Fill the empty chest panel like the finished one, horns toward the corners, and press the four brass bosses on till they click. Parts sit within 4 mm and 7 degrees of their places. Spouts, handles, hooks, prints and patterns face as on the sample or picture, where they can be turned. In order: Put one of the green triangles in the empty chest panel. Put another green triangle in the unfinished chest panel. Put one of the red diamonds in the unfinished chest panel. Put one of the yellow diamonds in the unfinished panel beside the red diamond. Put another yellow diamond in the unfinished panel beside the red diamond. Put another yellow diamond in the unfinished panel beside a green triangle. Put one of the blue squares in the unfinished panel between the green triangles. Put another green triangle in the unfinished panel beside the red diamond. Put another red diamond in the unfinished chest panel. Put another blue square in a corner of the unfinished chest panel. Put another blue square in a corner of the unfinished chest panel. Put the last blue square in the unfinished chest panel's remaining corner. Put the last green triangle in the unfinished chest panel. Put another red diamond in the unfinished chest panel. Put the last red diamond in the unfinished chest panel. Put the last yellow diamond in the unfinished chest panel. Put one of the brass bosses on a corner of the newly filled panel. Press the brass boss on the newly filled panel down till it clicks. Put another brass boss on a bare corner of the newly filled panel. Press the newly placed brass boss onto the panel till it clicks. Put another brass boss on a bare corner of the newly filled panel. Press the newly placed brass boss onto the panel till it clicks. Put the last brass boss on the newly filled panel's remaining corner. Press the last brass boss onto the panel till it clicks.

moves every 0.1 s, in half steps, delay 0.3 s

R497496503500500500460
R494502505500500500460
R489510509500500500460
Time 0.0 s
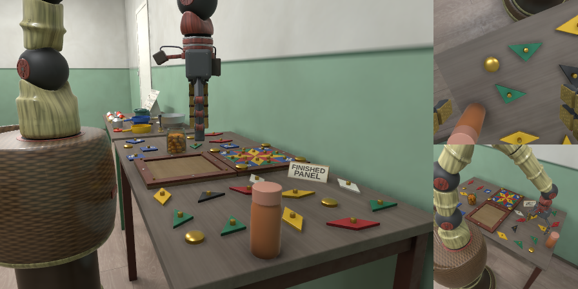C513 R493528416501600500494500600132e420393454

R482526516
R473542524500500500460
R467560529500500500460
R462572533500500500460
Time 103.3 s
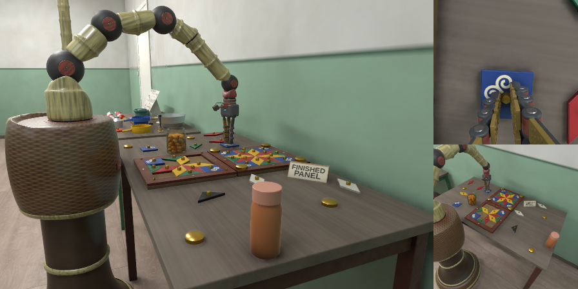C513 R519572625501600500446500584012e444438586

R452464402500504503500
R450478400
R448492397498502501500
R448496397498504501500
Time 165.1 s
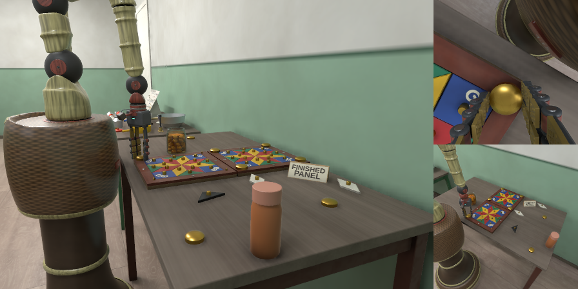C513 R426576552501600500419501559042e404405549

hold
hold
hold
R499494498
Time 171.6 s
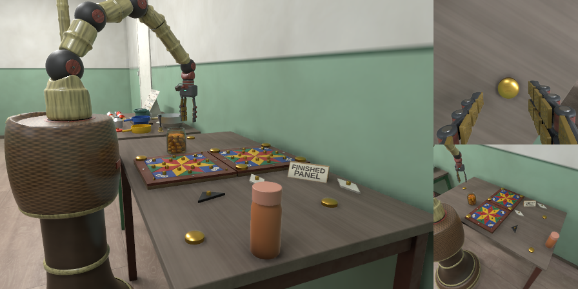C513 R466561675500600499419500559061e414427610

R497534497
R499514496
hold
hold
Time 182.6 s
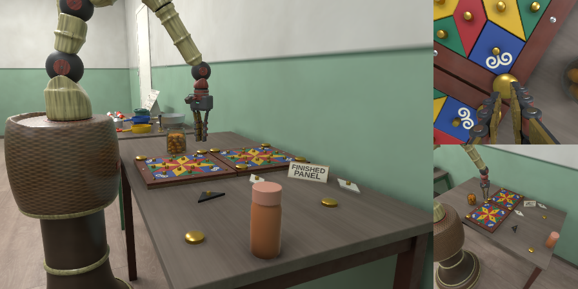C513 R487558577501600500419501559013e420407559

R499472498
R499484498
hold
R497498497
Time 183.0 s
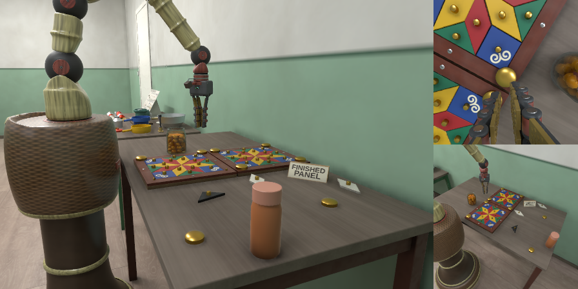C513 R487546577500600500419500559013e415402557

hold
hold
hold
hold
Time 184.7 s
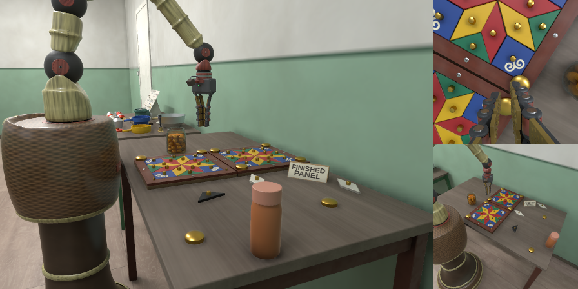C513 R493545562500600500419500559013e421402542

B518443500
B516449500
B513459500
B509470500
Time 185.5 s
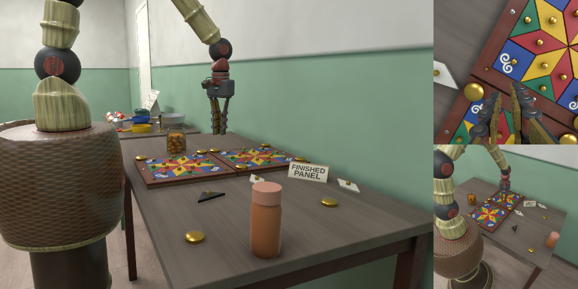C513 R507545524500600501419500559013e434401506

hold
hold
hold
hold
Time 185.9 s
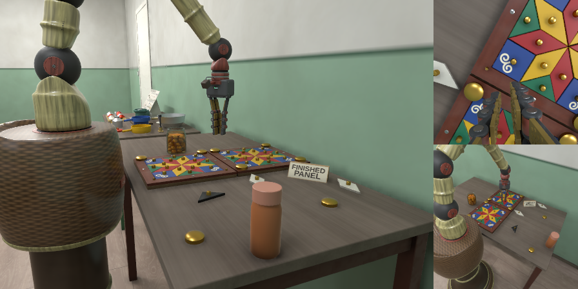C513 R507545526500600500419500558013e435402506

hold
hold
hold
R508498488500502500540
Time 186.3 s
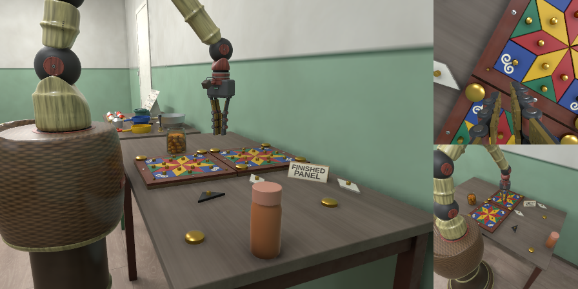C513 R507545525500600500419500559013e435402506

R520500477502504499540
R538504462502506499540
R554508446500508500540
R567510434500510500540
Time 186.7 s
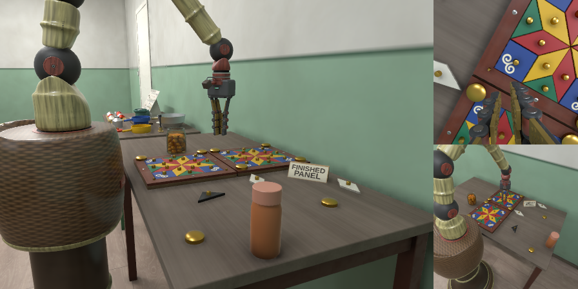C513 R510546522501600500420500560013e436402505

R575512427500512500540
R578510425499512498537
R575510425499512498500
R576510426500512497500
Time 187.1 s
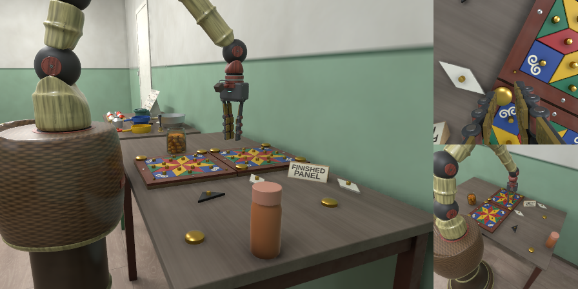C513 R524549509500600501425499566037e446408500

R576512426500512497500
R578512425499512498500
R575516425499512498500
R576516426499514498500
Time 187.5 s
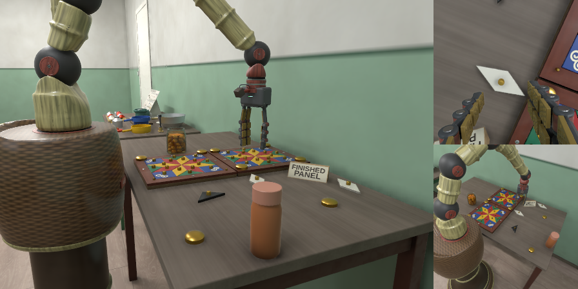C513 R539551495500600501430499571061e456415493

R576518426499514498500
R576518426497512497500
R575522427497512497500
R573524429500512497500
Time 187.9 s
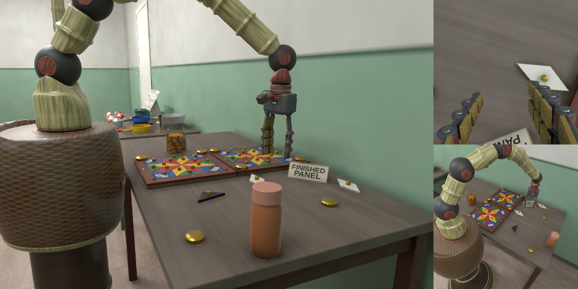C513 R557556477499600501438499578061e468427485

R574528430500512497500
R571536433499510498500
R565542438499510498500
R550546451499508498500
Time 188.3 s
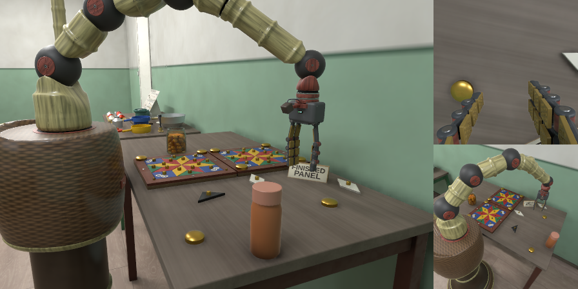C513 R571561464500600501444499583061e478442477

R535546467499506496500
R518536484499504496500
R505524493
R500510500
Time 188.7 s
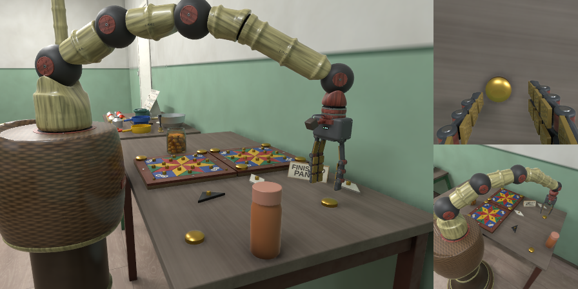C513 R582571453500600501449499586061e486461471

hold
hold
hold
hold
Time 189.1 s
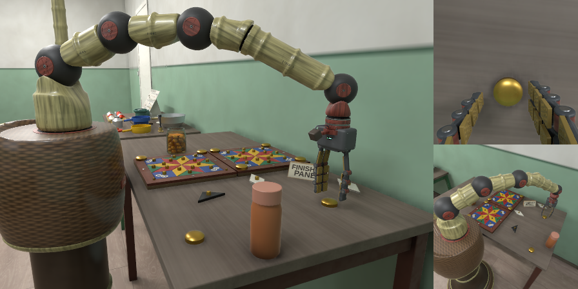C513 R584575452501600500450500586061e487465471

hold
R495494504
hold
R495494504
hold
R497496503
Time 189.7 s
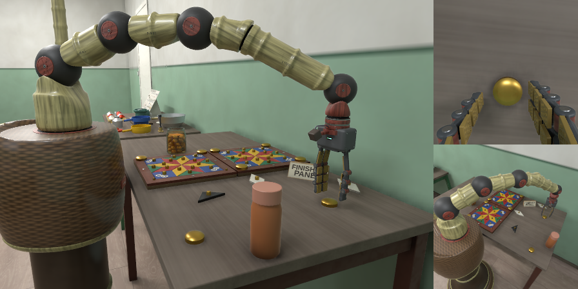C513 R583574452501600500450500586061e486465471

hold
R497502503
R494510502
R494520502
R494522502
R496520501500500500486
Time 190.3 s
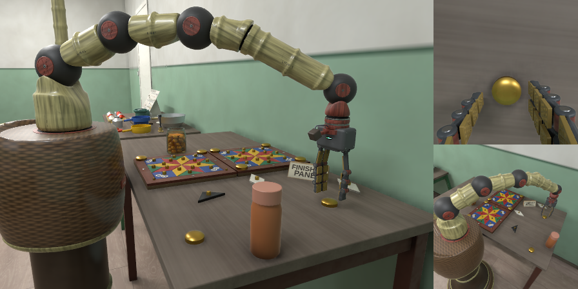C513 R583576452501600500450500586061e487465471

R496512501
R497504500
hold
hold
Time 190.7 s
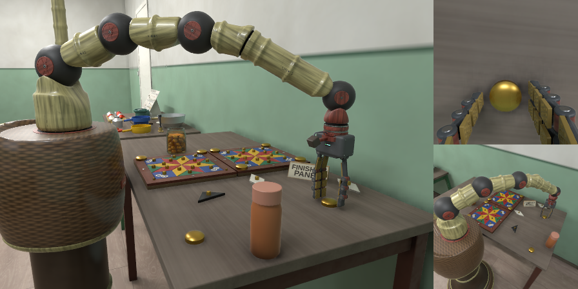C513 R583580452501600500450500586061e487468471

R497496503500500500460
R497498503500500500460
R497498503500500500460
R496498501500500500490
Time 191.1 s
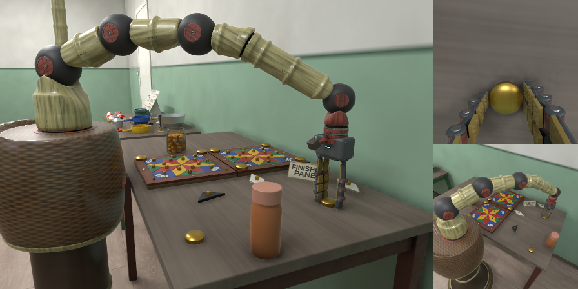C513 R583581452501600500450500586047e487469471

R496494501500500500490
R496482501500500500490
R494466502
R484438512
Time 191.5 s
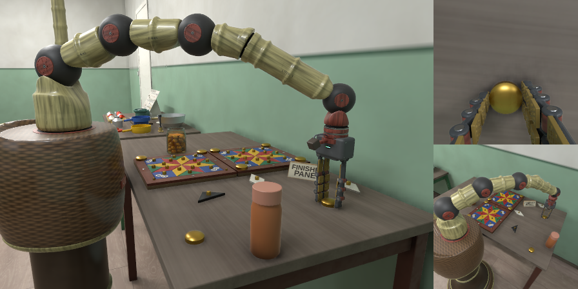C513 R583581452501600500450500586043e487469471

R467424526
R446426547
R426446564
R414470575
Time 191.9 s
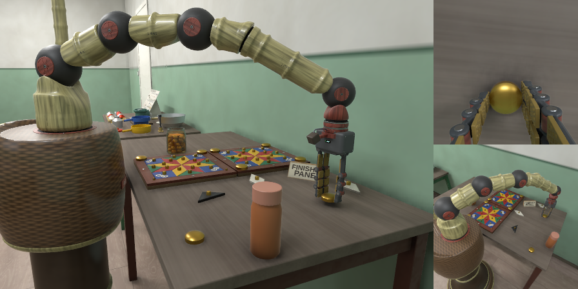C513 R581573454501600501450500586043e484457472

R411484577
R411494577
R412496576
R409496576
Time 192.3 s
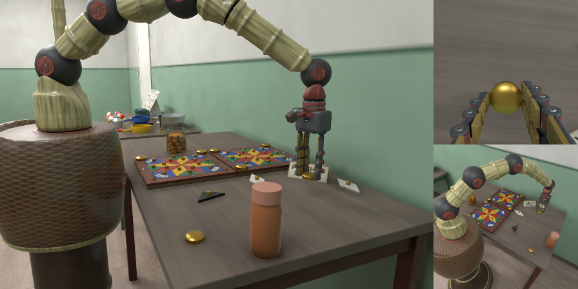C513 R566564467501600500450501586043e475438480

R409496576
R409496576
R409496576
R411496574
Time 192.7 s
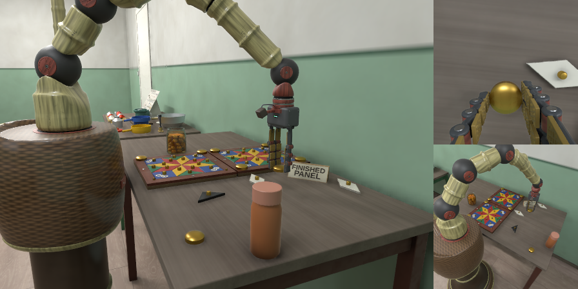C513 R548564483501600500450501586043e465426488

R413498573
R413504573
R416510570
R426522559
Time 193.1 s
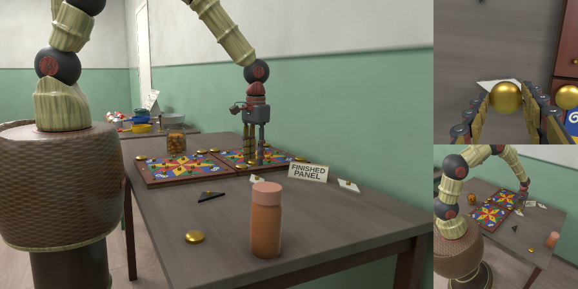C513 R528564502501600500450501586043e455417497

R444530543
R469534522
R488528508
R497514500
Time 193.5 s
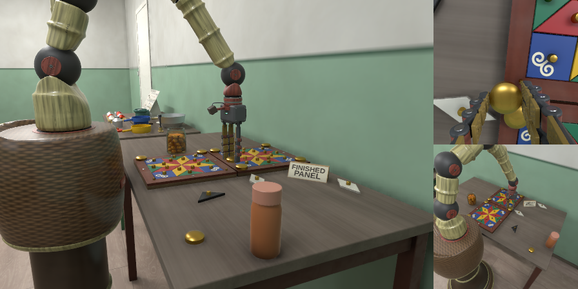C513 R514567514501600500450501586043e450415504

hold
hold
hold
hold
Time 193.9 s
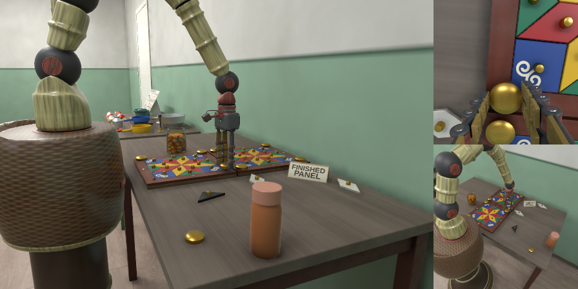C513 R512573516500600500450500587043e452417505

hold
R499498496
R500498494
hold
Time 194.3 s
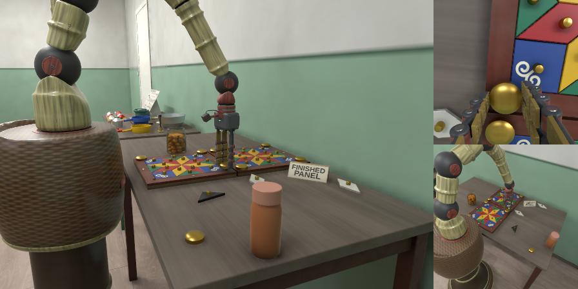C513 R512573516500600500450500586043e452417505

hold
hold
R499500498
R497502497
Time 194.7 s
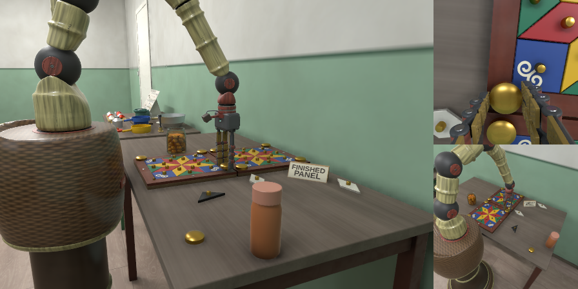C513 R512573516500600500450500587043e452418504

R497506497
R497506497
R499506498
R499504498
R499502498
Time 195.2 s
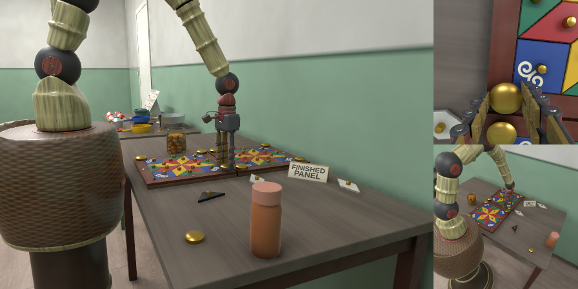C513 R512574516500600500450500587043e453419505

hold
hold
R499500498500500500510
R499500498500500500508
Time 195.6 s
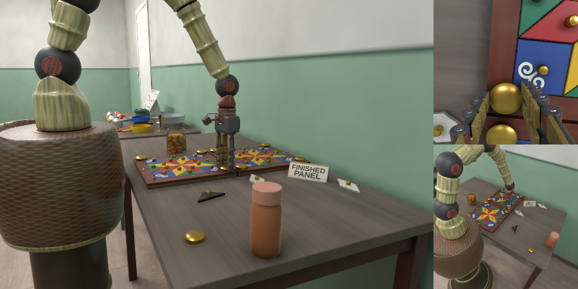C513 R512575516500600500450500586043e453419505

hold
hold
hold
hold
R497486497
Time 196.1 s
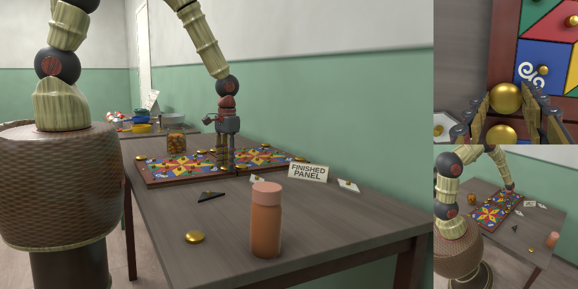C513 R512576516500600500450500587052e454420505

R497470497
R499466498500500500462
R497478497500500500500
hold
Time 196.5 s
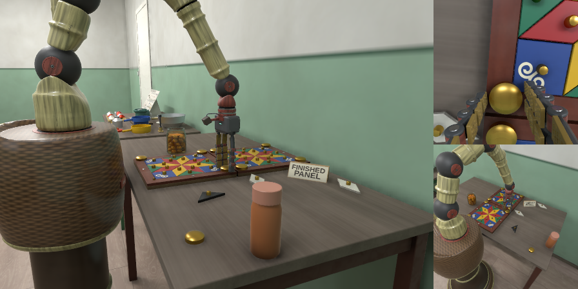C513 R512573516501600500450500586051e452418504

hold
hold
hold
hold
